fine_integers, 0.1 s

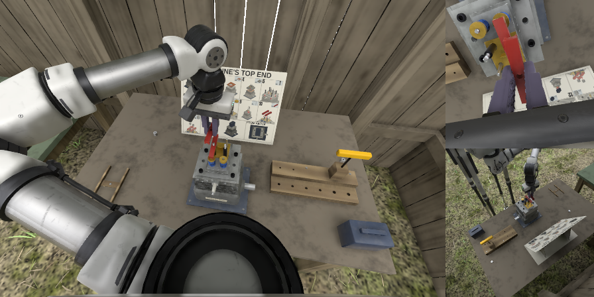R 599 32 290, 0 0 -100, 25 97 0, 13. Base. Head 0 54. Camera 243 0 695, 59 0 -81, 0 -100 0
59948,3218,28979,-3959,-31153,-51,1289,0,0,0,1,9439

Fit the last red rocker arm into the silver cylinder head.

58249,-282,28379,-2596,-31295,-50,852,-6,-21,-1,-2,9439
